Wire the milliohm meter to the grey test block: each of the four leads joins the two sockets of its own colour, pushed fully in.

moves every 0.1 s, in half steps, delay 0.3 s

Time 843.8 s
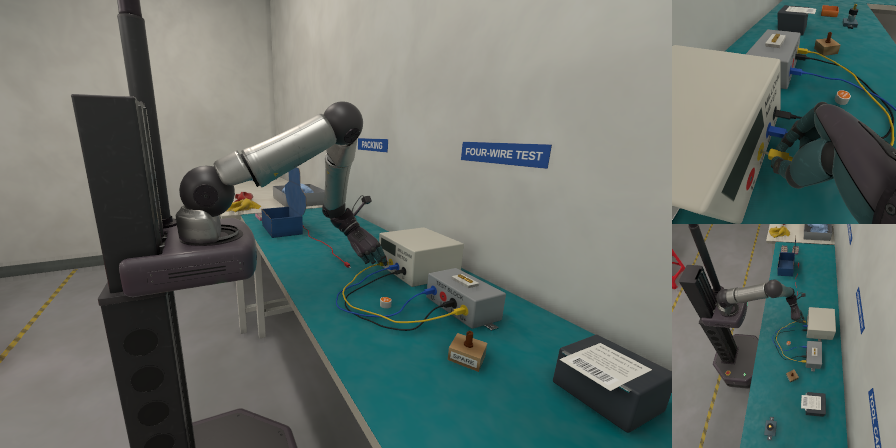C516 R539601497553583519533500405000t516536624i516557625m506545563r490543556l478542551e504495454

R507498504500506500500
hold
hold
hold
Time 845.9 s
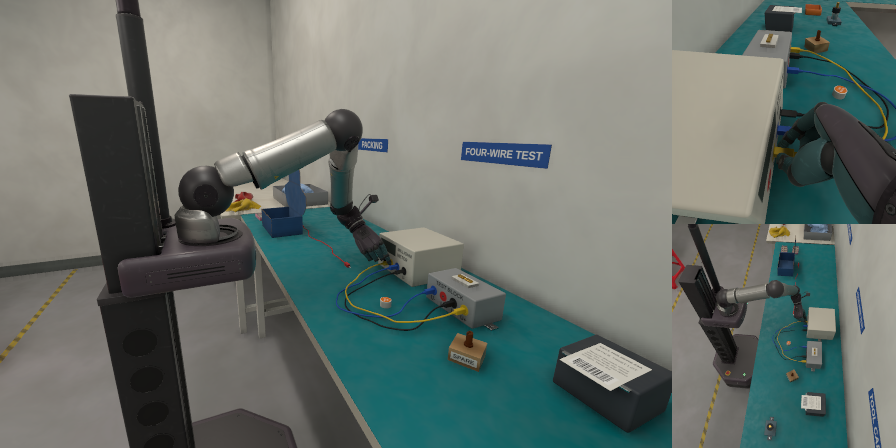C516 R542600500555583512521500402000t511544621i515563626m507545562r490543556l478542551e504499458

Rt510526486i509457477
R504500509t505513494i504476492
R501500507t500499500i500499500
R499500506t500498500i500502500
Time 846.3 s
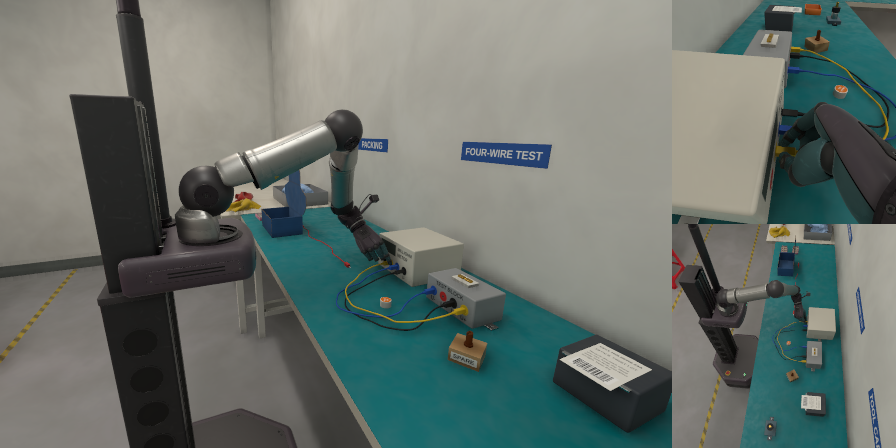C516 R543600501555583511520500402000t509546620i515565626m507545562r490543556l478542551e504499459

R495500504t501495500i500503499
R491496500500498500500i500501499
R488490496
R485480494
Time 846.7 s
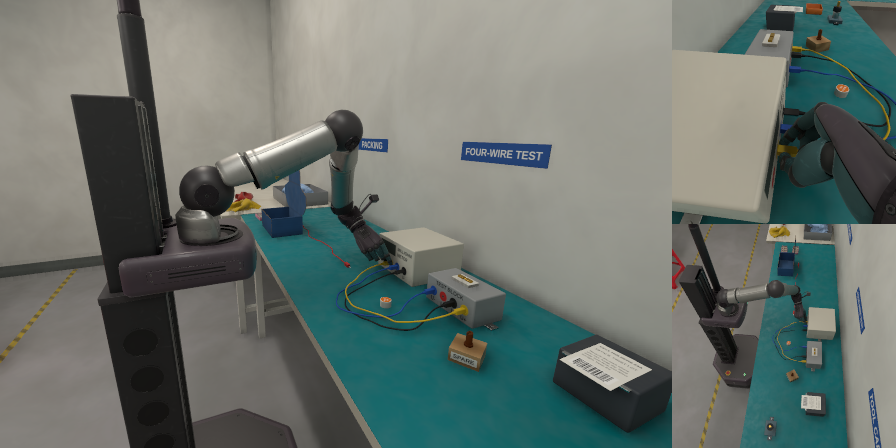C516 R543600502555583512521500402000t509545620i514569627m507545562r490543556l478542551e504499459

R478466495
R467456498500510500500i501497500e491478495
R456452506500526500500t501496502i501497500m500499502r500499502l500499501
R449454515500544500500t502492503i500496500m500499507l500498504
